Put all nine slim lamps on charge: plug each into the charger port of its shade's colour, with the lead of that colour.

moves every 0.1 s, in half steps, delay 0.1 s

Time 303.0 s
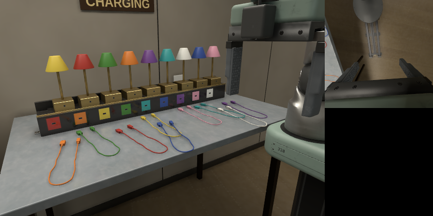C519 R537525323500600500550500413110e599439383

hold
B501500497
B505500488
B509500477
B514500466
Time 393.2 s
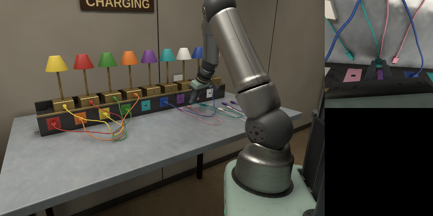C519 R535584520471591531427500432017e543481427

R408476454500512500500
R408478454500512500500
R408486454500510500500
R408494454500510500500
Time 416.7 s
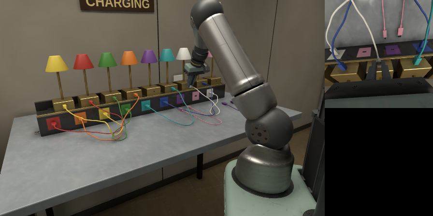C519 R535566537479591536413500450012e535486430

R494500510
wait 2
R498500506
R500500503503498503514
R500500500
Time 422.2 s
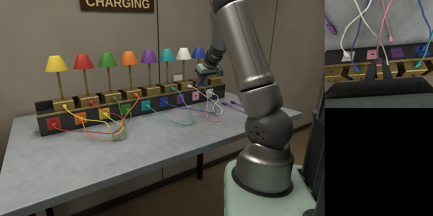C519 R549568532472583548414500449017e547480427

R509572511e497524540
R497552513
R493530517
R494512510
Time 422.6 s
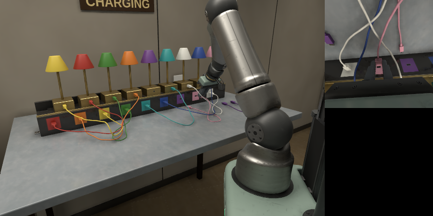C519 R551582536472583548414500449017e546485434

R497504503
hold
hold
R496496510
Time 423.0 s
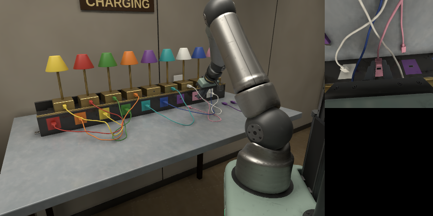C519 R550583537472583548414500450017e546485435

R494496519
R493498520
R494498516
R492498515
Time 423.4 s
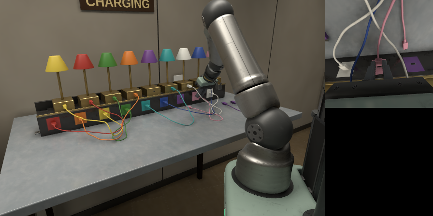C519 R549582540472583548414500450017e545487437

R490500515
R488500519
R488500519
R491500516
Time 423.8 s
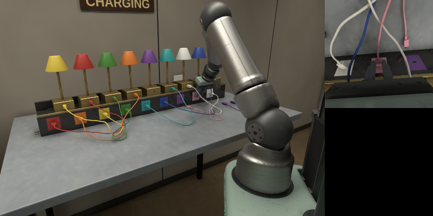C519 R548582542472584547414500449017e544489438

hold
hold
R496500507
R499500502504500501514
hold
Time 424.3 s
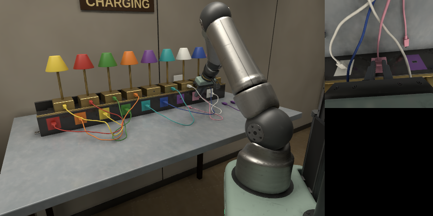C519 R547582542472584547414500450022e544489438

hold
R501500498
R503498497
R506482490
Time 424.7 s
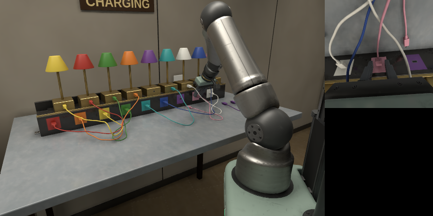C519 R548582542472583548414500450031e544488438

R509460481500500500493
R503434481
R493420483500496500500
R474430475500488500500
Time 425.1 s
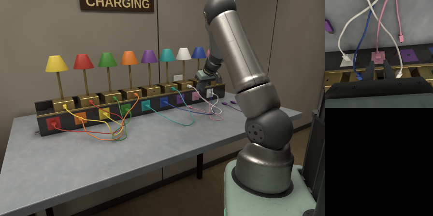C519 R548569538471583548414500449024e546482430

R458450460500480500500
R443474447500476500500
R438492443500474500500e502480462
R452504455500478500500
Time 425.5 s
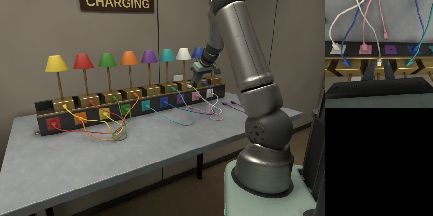C519 R536562528464583543424500435024e548477420

R471508475499486502500
R488506489
hold
hold
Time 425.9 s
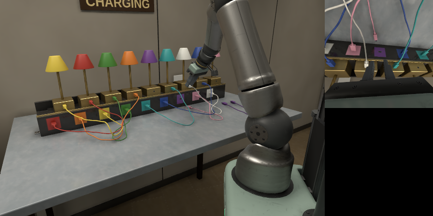C519 R533563524461583540428500430024e548476419

hold
R500524500
R500548500500498500500
R499558502
R498560499
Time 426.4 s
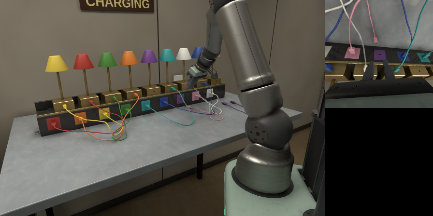C519 R532570524460583540429500429024e547478423

R498562499
R500558500500498500500
R502550501
R503544503
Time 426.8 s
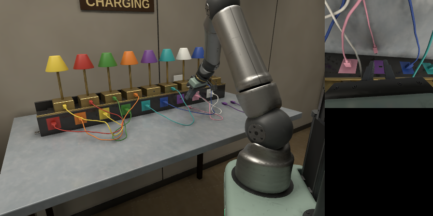C519 R532581524460583539430500429024e546481428

R506536505
R511528509
R508524507
R503520503
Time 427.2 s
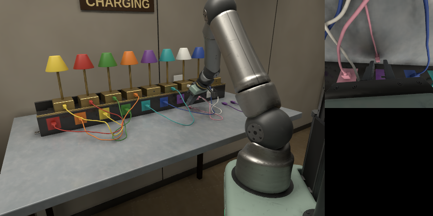C519 R534590526460583539430500429024e546485434

R500512500
hold
hold
R500500500500500500476
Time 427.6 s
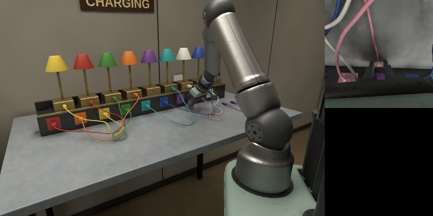C519 R534593526460583539430500429024e545485435

hold
hold
hold
R498500499
R492492493
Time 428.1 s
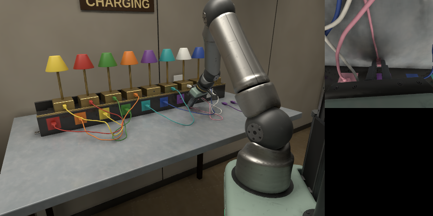C519 R534593526460583539430500429012e545485435

R488480489
R494454492
R500428497e500476460
R502408501
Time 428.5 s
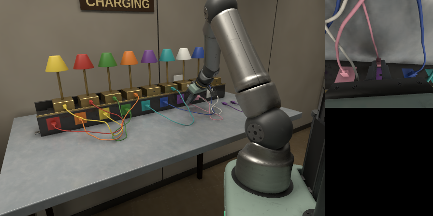C519 R533583524460583539430500429012e546481428

R505402504
R516402509500502500500
R528412517500504500500
R553444533500508500500
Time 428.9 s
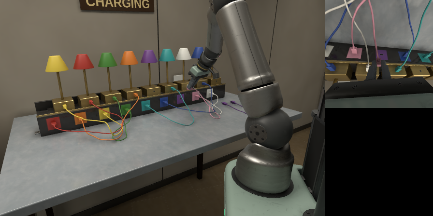C519 R536562526461583540429500430012e549476421

R578478547500512500500
R589500554500514500500
R591506554500514500500
R591508554500514500500
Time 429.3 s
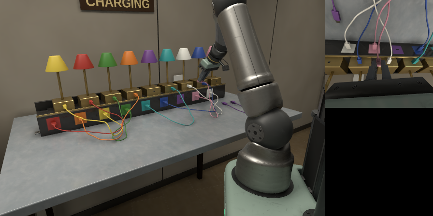C519 R555559537465583543422499437012e551481430

R591510554501514498500
R590514552501514498500e516536557
R587520552500512500500e521540558
R577522546502512501500e525538551
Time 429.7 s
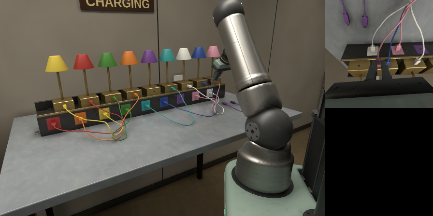C519 R574562549469583546416500445012e556489443

R564522540503512500500
R533518535
R512514529500502500500
R501508517
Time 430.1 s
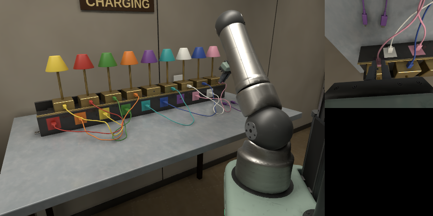C519 R583566556472583548414500450012e559494449

hold
hold
hold
R496496510
R494494519
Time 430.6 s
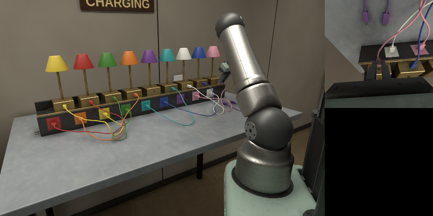C519 R583567558472583548413500450012e560496452

R493496517
R492498515
R492500515
R491500516
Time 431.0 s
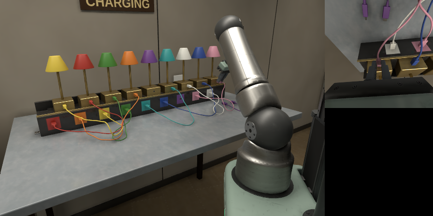C519 R582566561472583548413500450012e560498454

R488500516
R488500519
hold
hold
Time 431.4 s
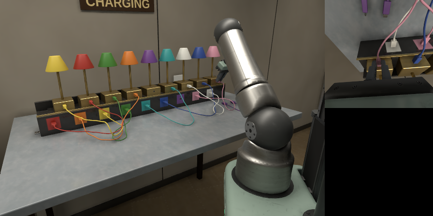C519 R581566563472584547413499450012e560500455

hold
R495500506
R497500500503500500514
hold
hold
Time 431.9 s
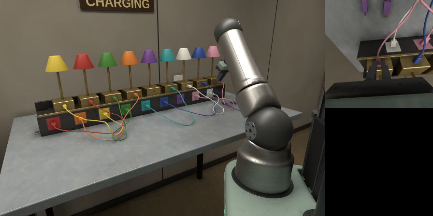C519 R580566563472583548413500450026e559499455

R503500500502500501500
R503498497502500501503
R508484485500500500500
R512470468498502499500
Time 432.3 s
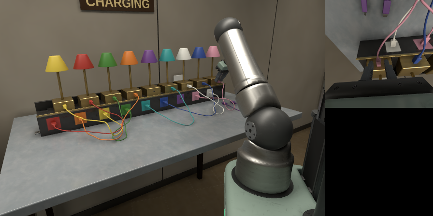C519 R581566563472583548413500450029e560499454

R517482441494508498500
R517506417488516495500
R518518407485520492500e467458447
R517524408485520492500e467466453
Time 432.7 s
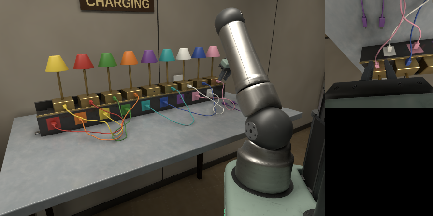C519 R585563548478586546409500458029e555489443

R515544425487514494500
R512562444490510496500
R506562468
R502548486498502499500
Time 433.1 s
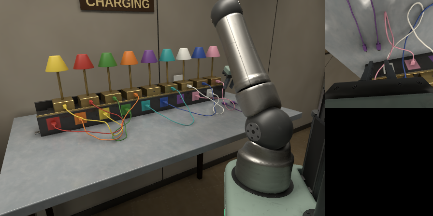C519 R587572534485590541406500466029e553486438

R501526496
hold
hold
hold
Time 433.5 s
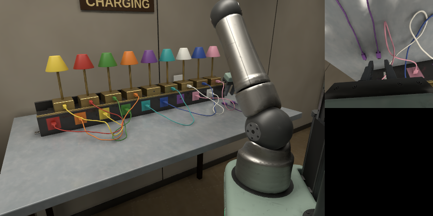C519 R588579532486591540406500467029e553486439

R500500500
hold
R504504493500498500500
R513512476500496500500
R510524482500496500500
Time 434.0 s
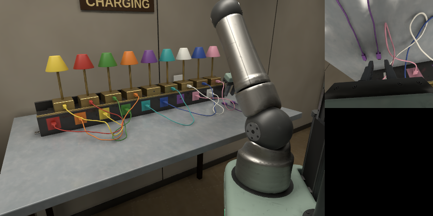C519 R589580530486591540406500466029e554486438

R496536510
R487544533
R486542541
R487538533
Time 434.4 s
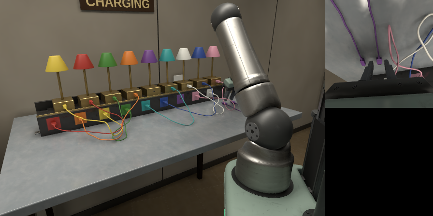C519 R587589535485591540406500465029e553491445

R490530523
R495518512
R499506504
R500502500
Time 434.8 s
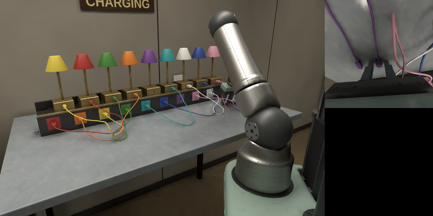C519 R586593538485591540406500465029e553494448

hold
R500500500500500500471
hold
hold
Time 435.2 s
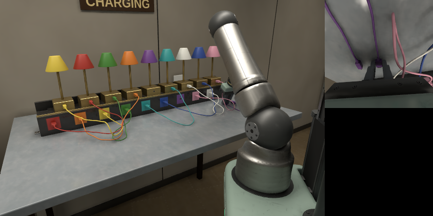C519 R586593538485591540406500465017e553494448

hold
R501494498
R502486494e495496493
R506472481e497484482
R512460465e502470467
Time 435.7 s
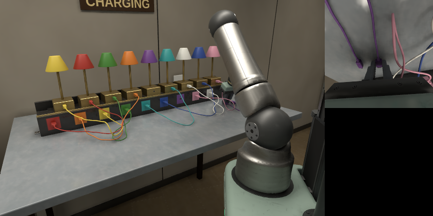C519 R586592538485591540406500465017e553494448

R517452454
R519452451
R516444458
R502430473
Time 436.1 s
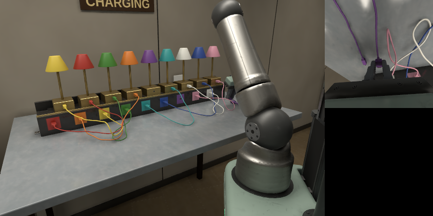C519 R589582528485590540406500465017e554486439

R476430485497498500500
R443444492497494500500
R416464496500492500500
R406480495500492500500e471488464
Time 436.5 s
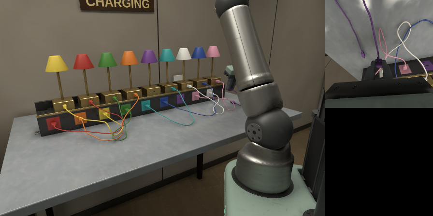C519 R582567524484591539407500462017e552478426

R400488495500492500500e467492468
R398492495500492500500e471494469
R399492494502492501500e474496472
R399492494500492500500
